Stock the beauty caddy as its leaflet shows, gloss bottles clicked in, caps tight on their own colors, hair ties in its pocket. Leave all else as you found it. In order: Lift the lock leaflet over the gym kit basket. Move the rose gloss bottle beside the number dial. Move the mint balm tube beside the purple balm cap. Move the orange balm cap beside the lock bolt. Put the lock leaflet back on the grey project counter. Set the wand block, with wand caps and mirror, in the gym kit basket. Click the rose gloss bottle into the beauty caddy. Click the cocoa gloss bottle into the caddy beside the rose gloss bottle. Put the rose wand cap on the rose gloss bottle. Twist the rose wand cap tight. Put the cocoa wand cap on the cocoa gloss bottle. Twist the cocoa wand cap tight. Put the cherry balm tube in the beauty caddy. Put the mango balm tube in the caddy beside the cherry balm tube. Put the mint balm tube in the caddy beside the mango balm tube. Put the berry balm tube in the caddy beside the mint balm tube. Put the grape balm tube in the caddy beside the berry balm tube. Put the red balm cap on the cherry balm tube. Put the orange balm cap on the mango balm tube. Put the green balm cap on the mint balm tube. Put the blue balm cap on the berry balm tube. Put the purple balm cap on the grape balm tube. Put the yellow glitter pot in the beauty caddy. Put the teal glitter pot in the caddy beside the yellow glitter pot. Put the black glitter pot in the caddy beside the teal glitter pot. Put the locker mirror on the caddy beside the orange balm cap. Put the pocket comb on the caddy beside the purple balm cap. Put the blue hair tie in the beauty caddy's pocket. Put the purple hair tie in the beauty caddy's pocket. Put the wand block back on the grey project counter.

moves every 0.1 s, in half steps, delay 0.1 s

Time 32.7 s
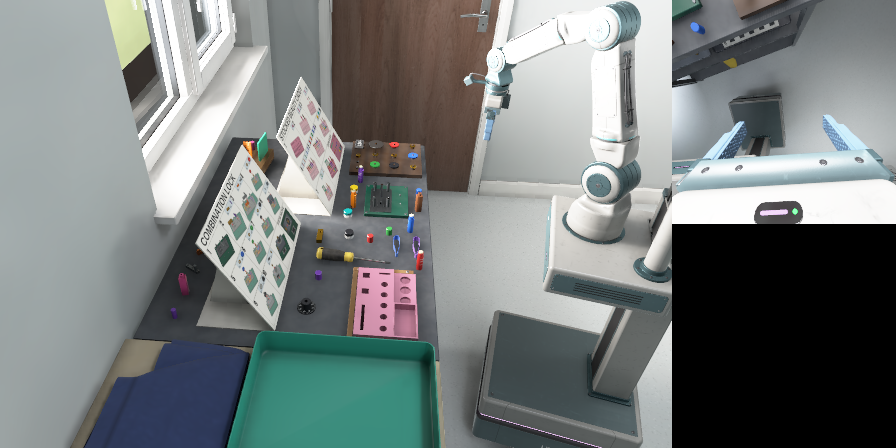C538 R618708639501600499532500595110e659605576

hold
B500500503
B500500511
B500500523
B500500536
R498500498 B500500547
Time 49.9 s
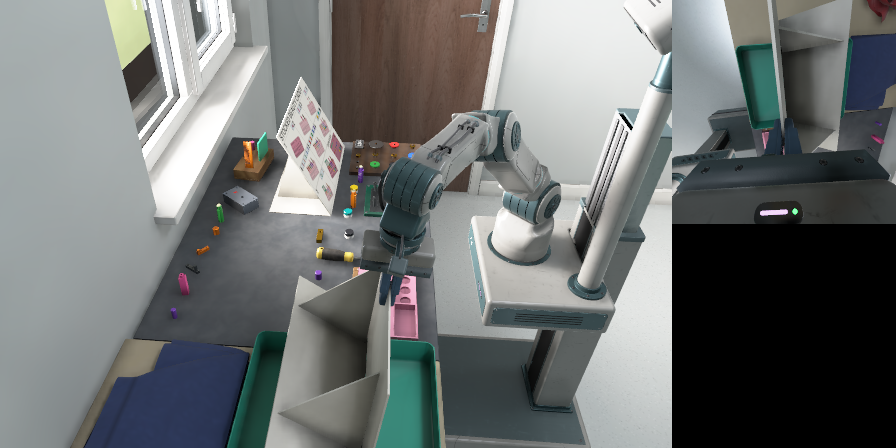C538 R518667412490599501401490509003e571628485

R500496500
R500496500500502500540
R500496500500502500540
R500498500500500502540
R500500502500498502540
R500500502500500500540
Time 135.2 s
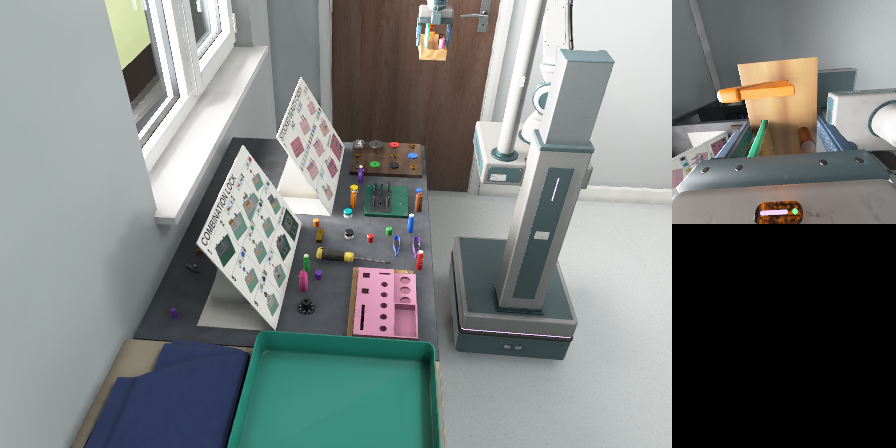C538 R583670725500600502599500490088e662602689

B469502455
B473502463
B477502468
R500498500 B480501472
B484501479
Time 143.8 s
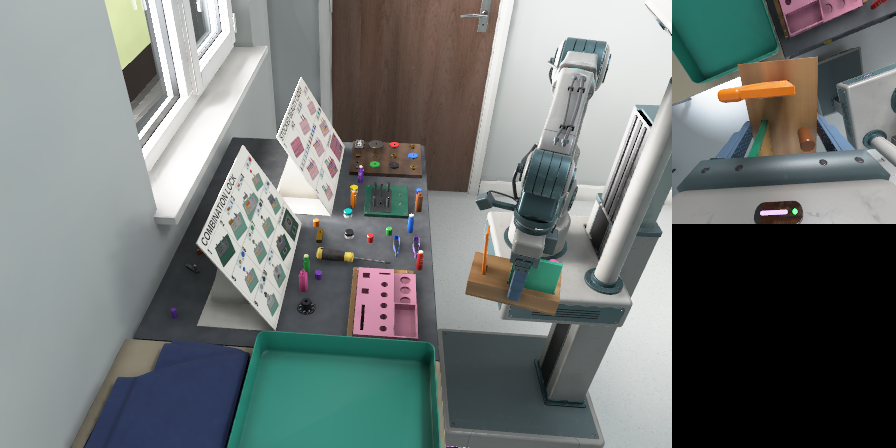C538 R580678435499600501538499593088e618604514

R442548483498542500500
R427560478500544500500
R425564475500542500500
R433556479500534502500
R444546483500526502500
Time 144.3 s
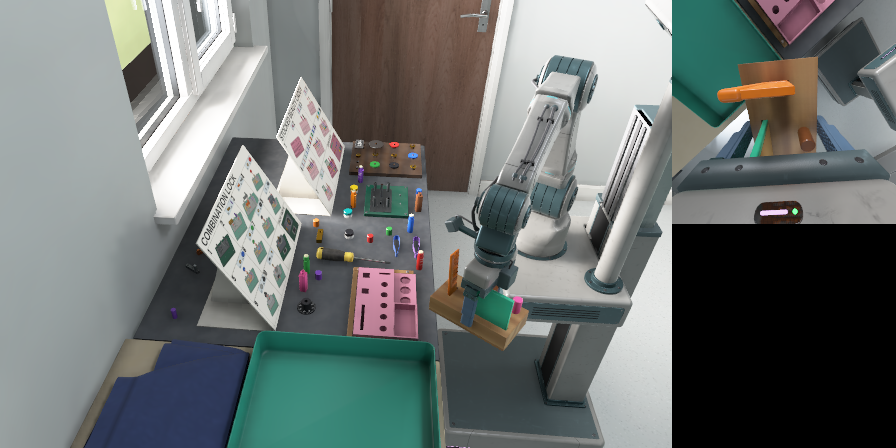C538 R563692430499600501569499572088e609609503

R460530486500518500500
R467524490500514500500
R460532488500518502500
R444546483498524502500
R431560479500534500500
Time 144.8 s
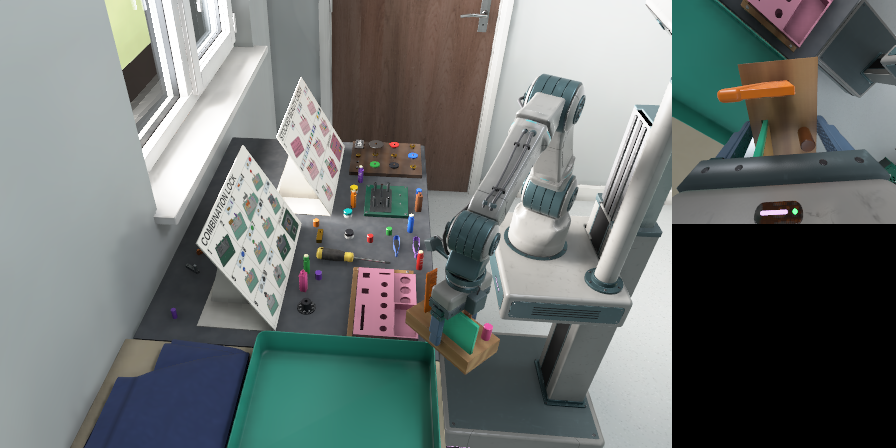C538 R549704425499600501583500556088e599617492

R423564477500540500500
R429560478500542500500
R438552482498540500500
R456538487498532502500
R467526494500526502500
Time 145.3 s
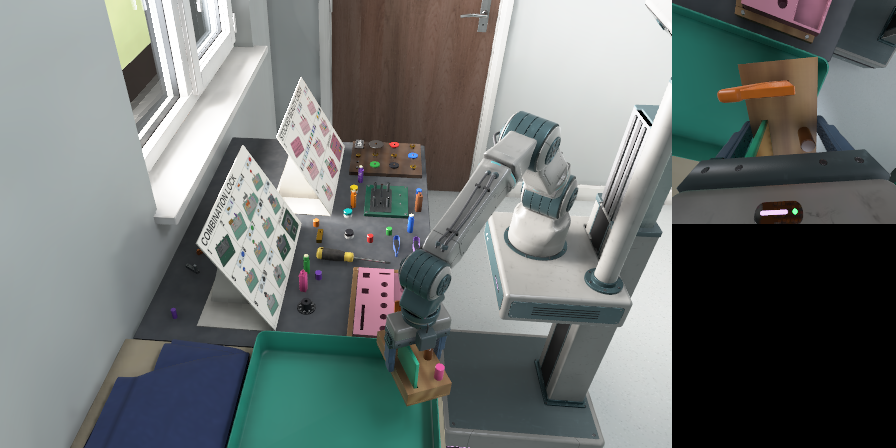C538 R533719420500600502596499527088e589629482

R467530494500530500500
R458542496500538500500
R459550502500536500500
R470546508500528500500
R484540509500516500500
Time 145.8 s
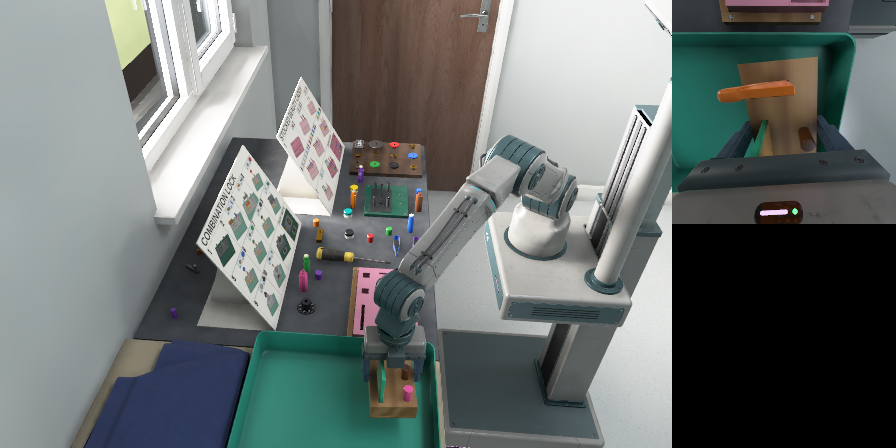C538 R523730420500600502600500497088e583639477

R493536505
R500534502500502502500
R500532502
R502526500
R500518500
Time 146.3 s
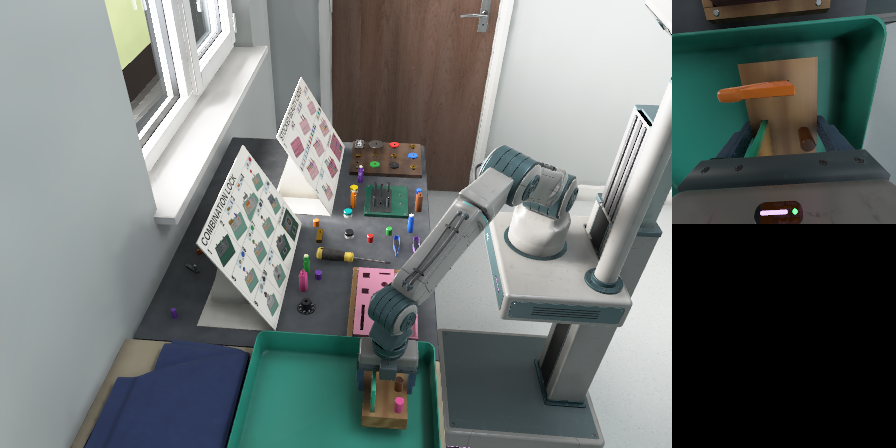C538 R522740421500600502600500492088e580644475

R502512500
R500512500
R500512500
R500510500
hold
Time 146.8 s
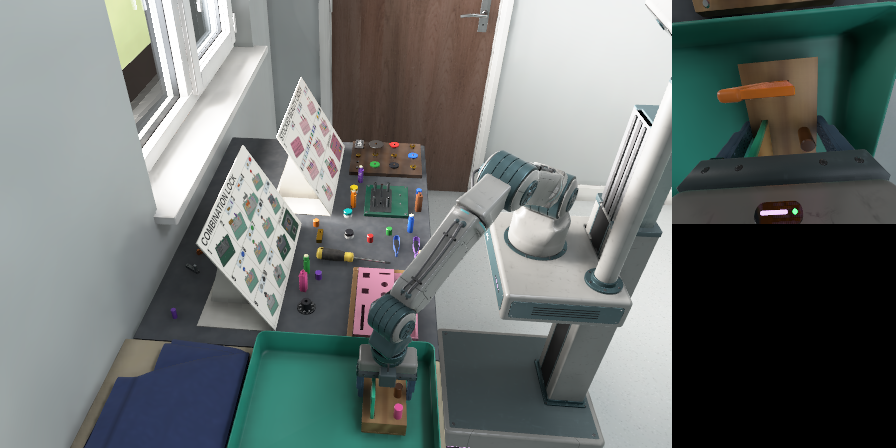C538 R522744420500600502600500492088e579646473

hold
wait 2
R500502502498500500522
hold
R500500500
R500498498500500502500
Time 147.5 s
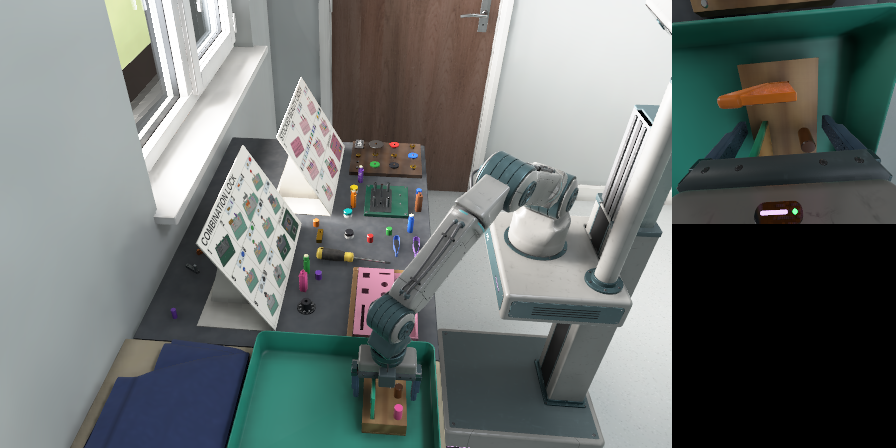C538 R522745421501600502600499492110e579646474

R500496500
R500488502
R500474500
R500458500
R500448500
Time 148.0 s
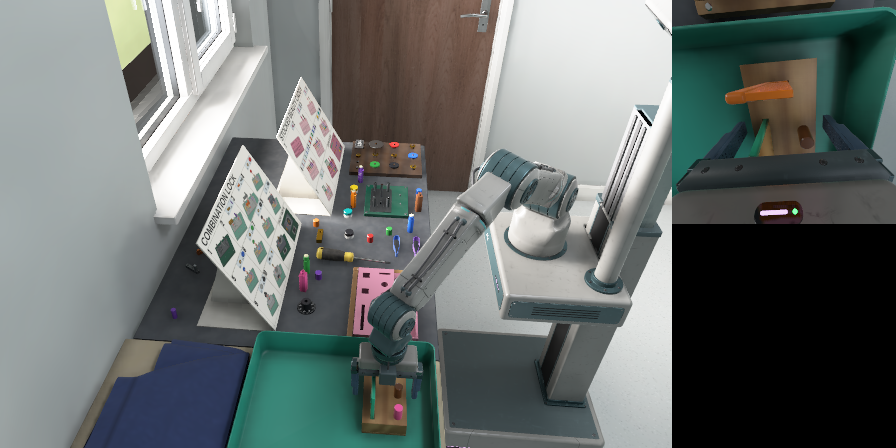C538 R522741421500600502600500492110e580644475

R500452500
R502466502
R500478510500502500500
R499486524500504500500
R498488540500506500500
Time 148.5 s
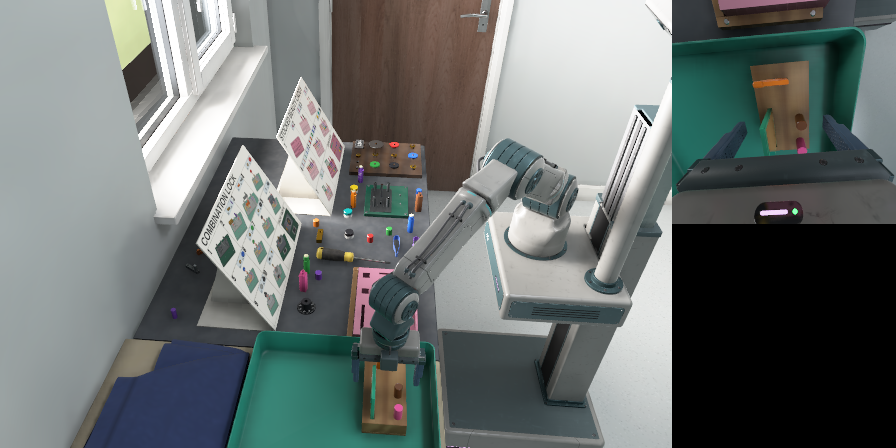C538 R522731422500600502600500491110e582639477

R499486549500506500500
R497486546
R494488544500504500490
R485490554500504500500
R473492574500506500482
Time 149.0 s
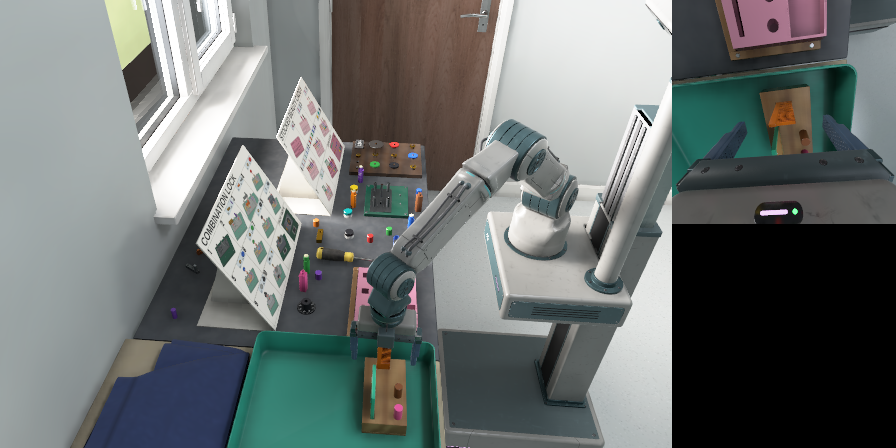C538 R521728434500600501599500487100e583632484

R460492590500506500500
R452496593500506500488
R452500580
R459502565500502500494
R469502545500502500500
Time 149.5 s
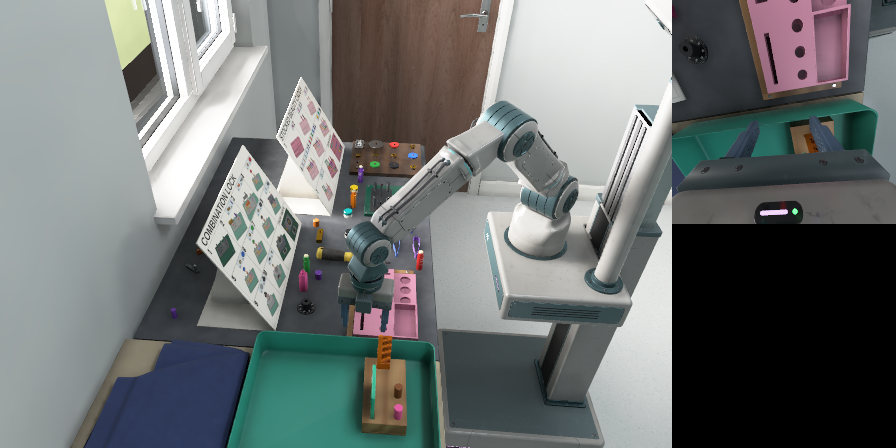C538 R511727454500600501598500483072e579629492

R475502536500502500487
R469502543500502500500
R460504560500504500485
R446504577500504500500
R440506588500504500492
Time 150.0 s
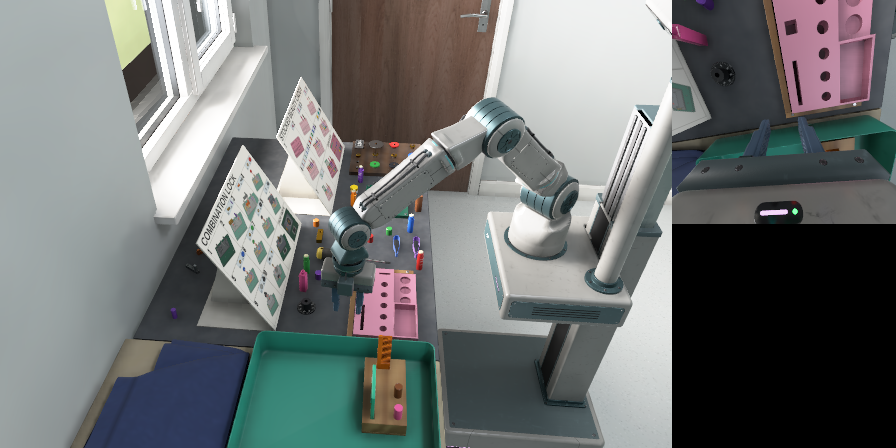C538 R501728469500600501598500480038e573630499

R438506590500506500500
R443504585500506500500
R452504568500504500500
R464502552500504500500
R474502542
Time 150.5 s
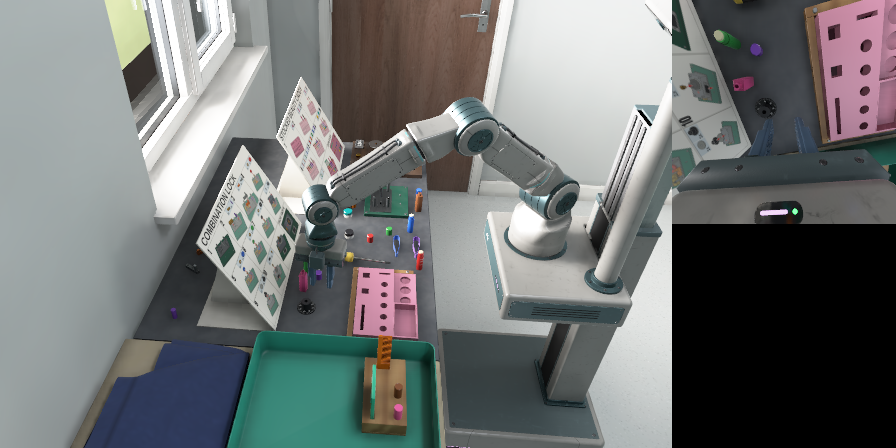C538 R486729490501600501597499476030e564635507

R474502540500502502500
R469504547500504502500
R463504556500506500500
R469504547
R480502531498502500500
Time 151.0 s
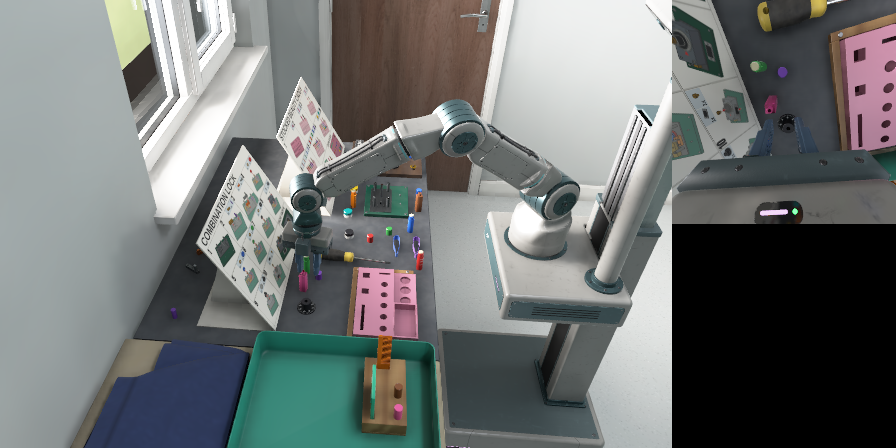C538 R479730501500600501596500473030e559638512

R491502515
hold
hold
hold
R498516498500502502500
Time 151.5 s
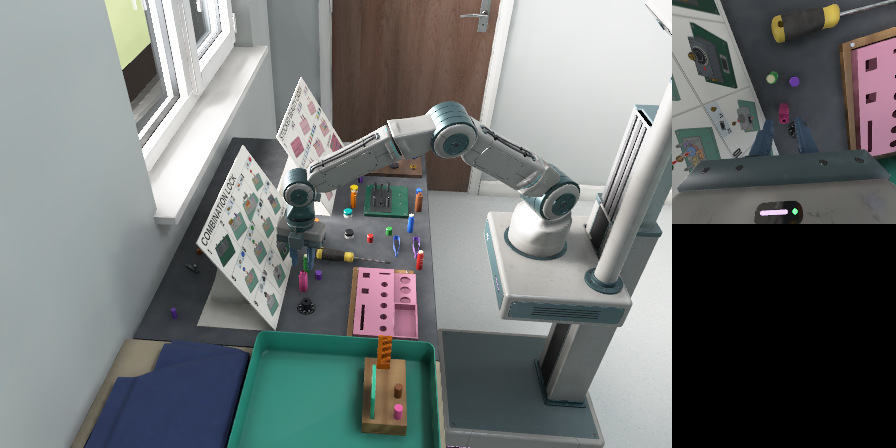C538 R476731505501600500596499472030e557640514

R499534496500504502500
R499550496
R500554498
R500544500
R500526500
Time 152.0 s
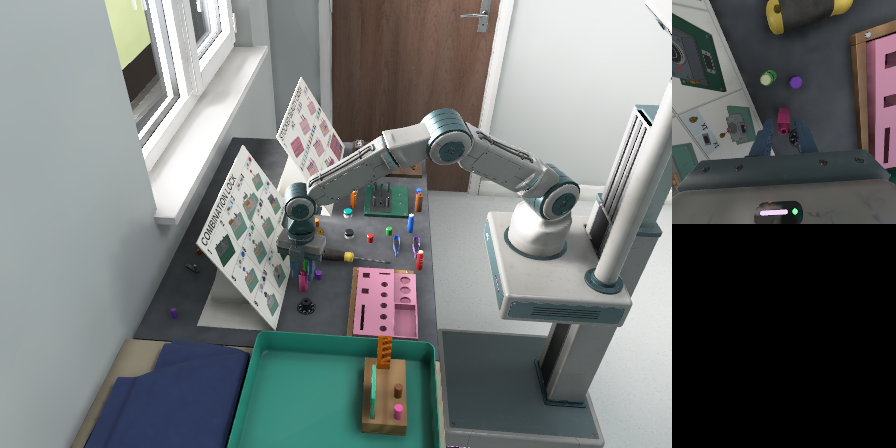C538 R476742504500600500595500470030e555644513

R500510500
hold
R500500500
hold
R500500500500500500470
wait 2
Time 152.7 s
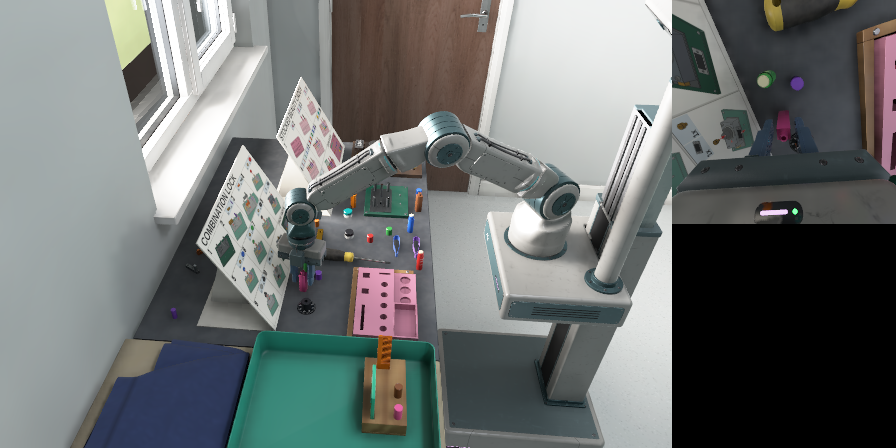C538 R476743504500600500595500470022e554645513

hold
R500496500
R500482500
R500464500
R502436500
R508418500
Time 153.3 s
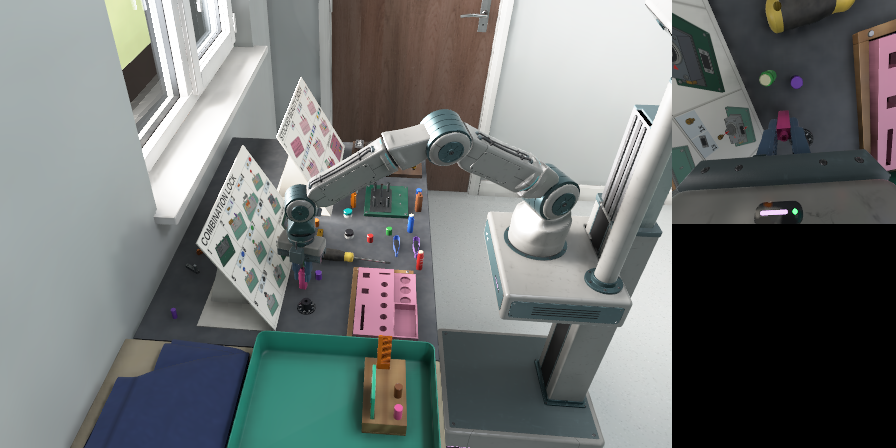C538 R476738504500600500595500470017e556642513

R532420494500494498500
R559440489500490498500
R585470482502486500500
R604494479502484500500
R610506478500482498500
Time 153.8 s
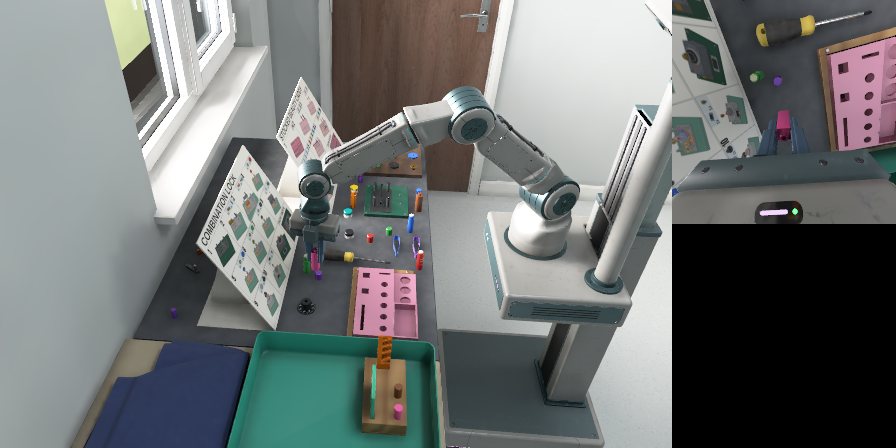C538 R487723502499600500597500476017e567629513

R608510480500482498500
R593524483500484500500
R572540485500488500500
R540544491500492498500
R515538497
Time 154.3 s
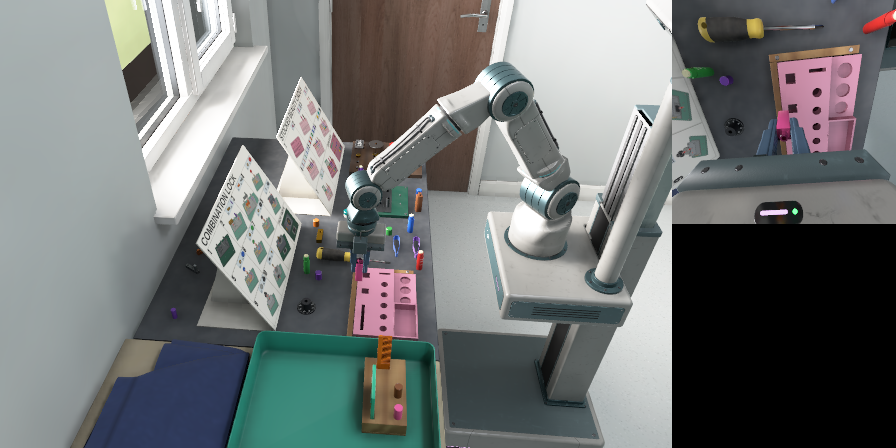C538 R513729497499600500600501491017e582617513

R504524499
hold
hold
hold
R500504498
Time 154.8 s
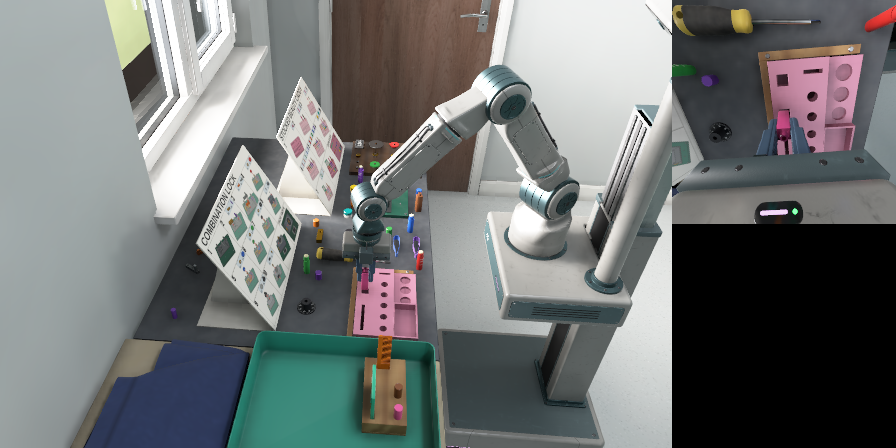C538 R515734496500600500600500492017e581619512

R503510494
R503514494
R502514498
R502520500
R502526500
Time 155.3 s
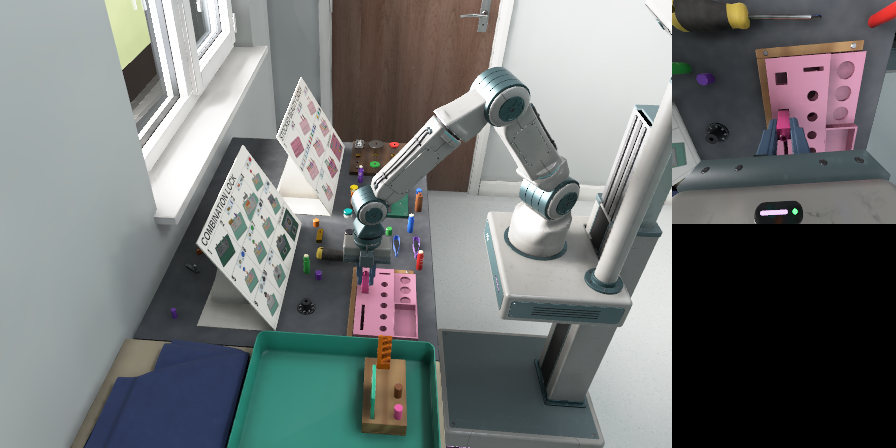C538 R515737496500600500600500492017e579620511

R500528500
R500520500
R500516500
R500518500
hold
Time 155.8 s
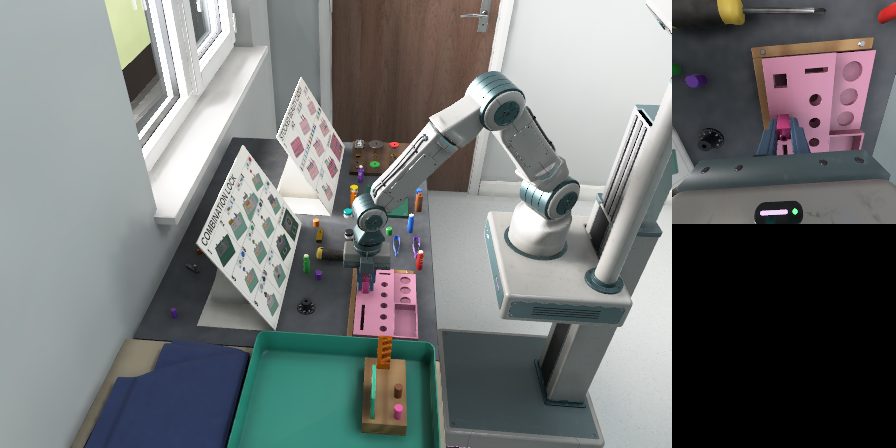C538 R515741496500600500600500492017e577621510

hold
R500510500
R500504500
R500498500
R500492500
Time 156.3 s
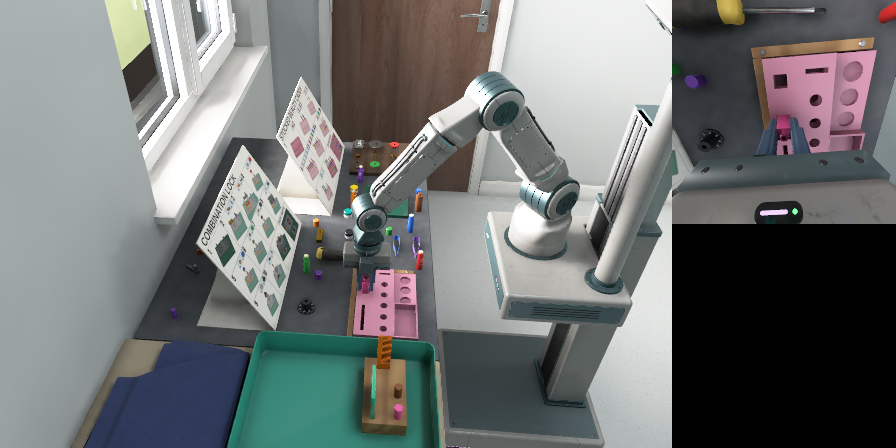C538 R515741496500600500600500492017e577622510

R500490500
hold
hold
hold
R500498500
R500502500498500500510
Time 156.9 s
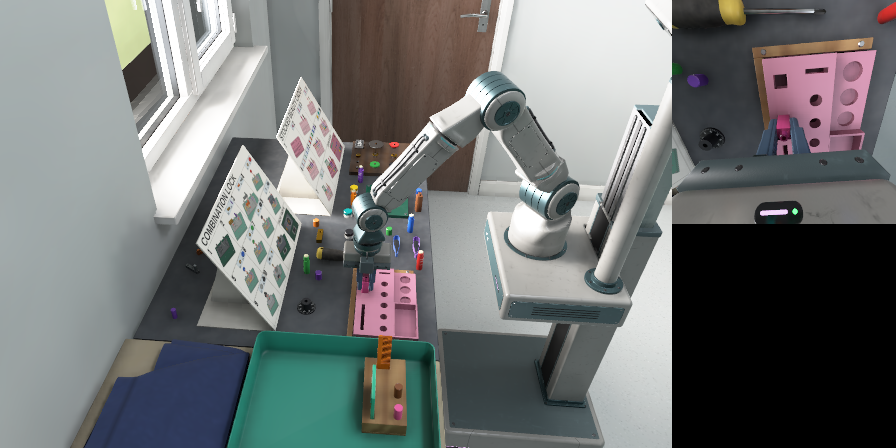C538 R515741496500600500600500492017e578621510

hold
R502500500
hold
R500500500
R500486500
R502468502
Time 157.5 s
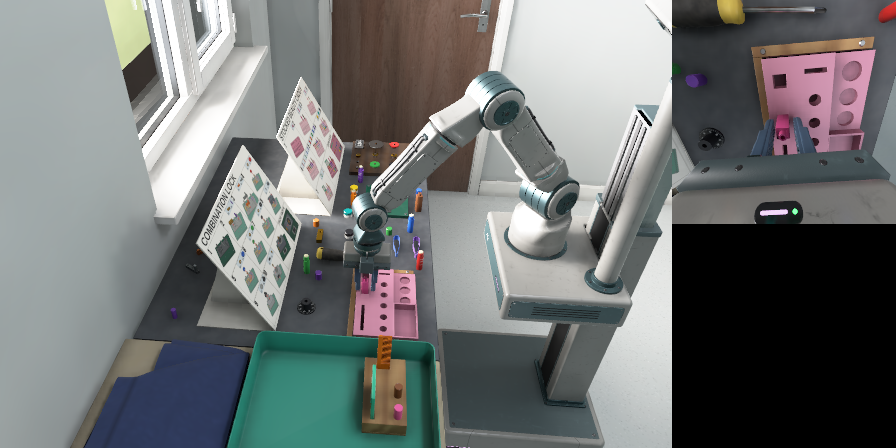C538 R515741496500600500600500492027e577621510

R505442507
R507426516
R519434538500498500500
R530456565500496498500
R539482585500496498500
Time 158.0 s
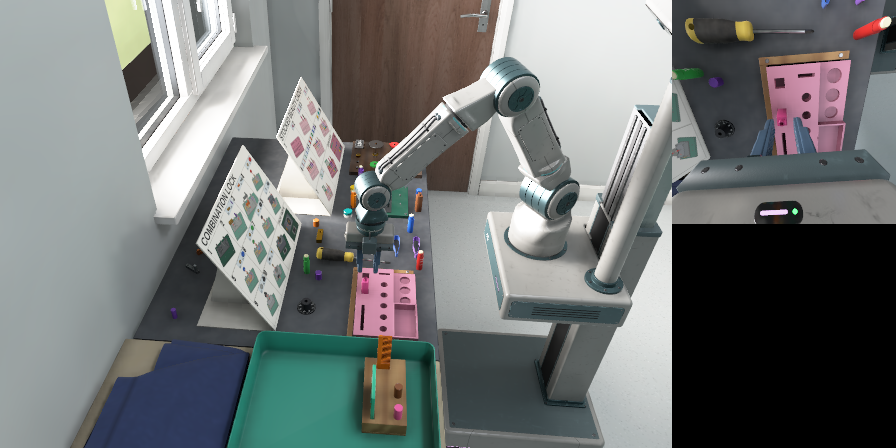C538 R518726501500600500600500493027e588613517

R543500594500496500500
R544506598502494500500
R546506600502494500500
R546508599500494500500
R546508599500496500500
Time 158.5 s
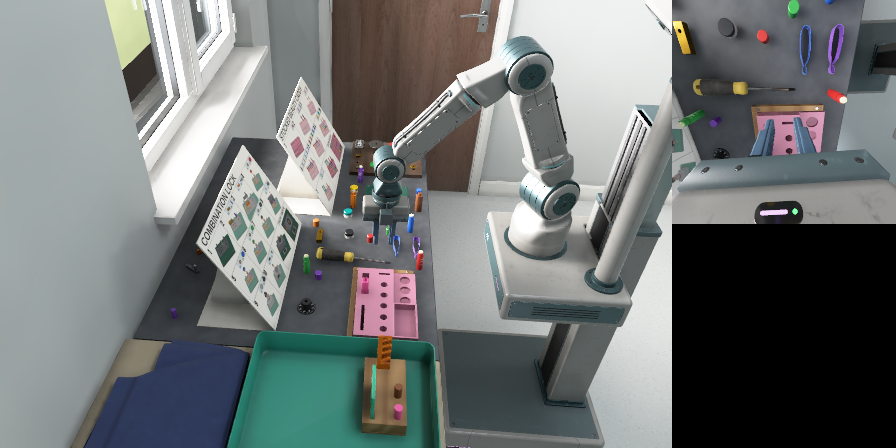C538 R528725524500600500600500497027e595608526

R546508599500496498500
R544506598502494498500
R544506598502494500500
R544506598500494500500
R546508599500496498500
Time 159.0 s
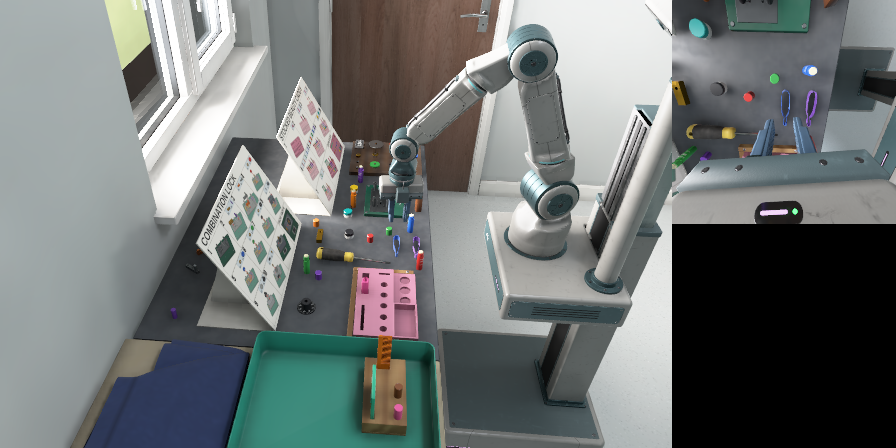C538 R540727550500600500600500503027e600605535

R546508600502496498500
R546508599502494500500
R546508599500494500503
R545508594500496500500
R540506587502496500500
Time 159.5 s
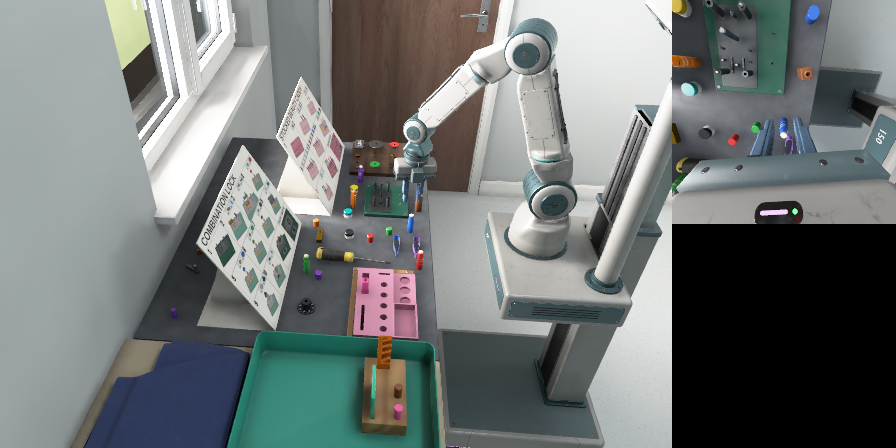C538 R553729576500600499600500507030e602605544

R532504567502496498500
R520502543
R508502520
R503500507
hold
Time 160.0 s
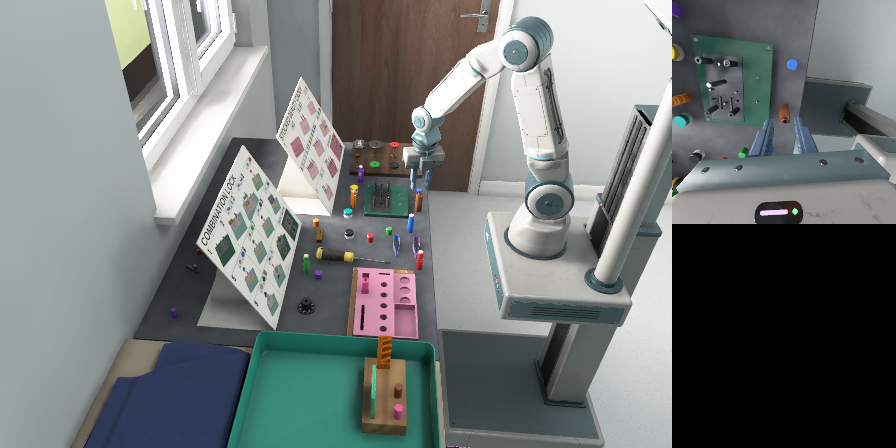C538 R560731591500600500600500510030e601606549

hold
R501510496500492500500
R501522494500486500500
R501538496500488500500
R501548496500492500500
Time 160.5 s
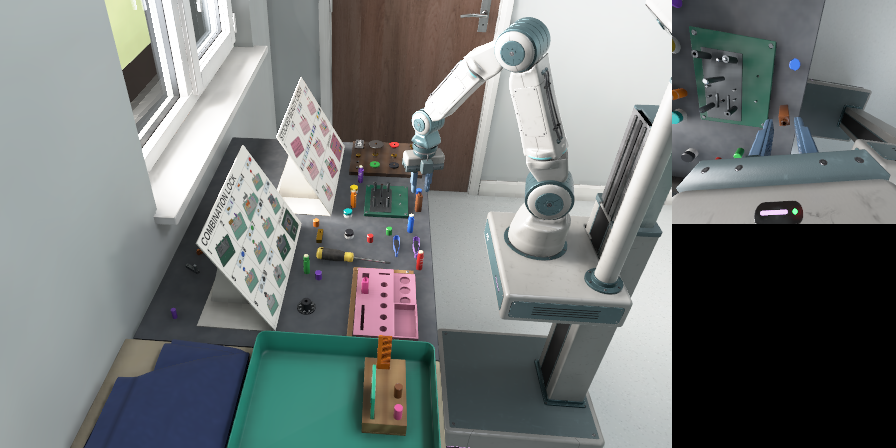C538 R560734591500600500599500516030e600607550

R502544498
R500532500
R500522502
R500516500
hold
